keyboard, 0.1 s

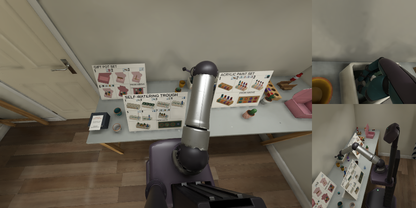R 361 731 733, 4 100 -1, 59 -2 81, 7, tips 15 35 124, 24 55 125, 6 59 125, -10 43 55, -22 42 50. Base. Camera 1588, 0 84 55, 100 0 0

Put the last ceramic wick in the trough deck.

> x7 thumb 0 -5 2 index 1 3 1 middle 0 3 1
